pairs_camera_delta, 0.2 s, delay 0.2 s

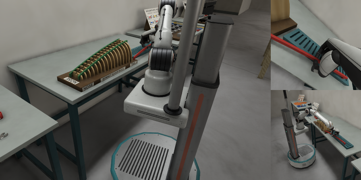R 100 -372 1655, -5 85 52, -87 -29 40, 0, tips 25 51 154, 26 77 156, 9 64 90, -14 60 80, -31 59 72. Base. Camera 1381, 6 -86 -51

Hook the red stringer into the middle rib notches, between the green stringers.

position x=+1 y=-16 z=-9 grip=+1 thumb thumb_x=+1 thumb_y=+5 thumb_z=-2 index index_x=+1 index_y=-5 index_z=-3 middle middle_x=+0 middle_y=+0 middle_z=+0 ring ring_x=+0 ring_y=+0 ring_z=+0 little little_x=+1 little_y=+0 little_z=+0
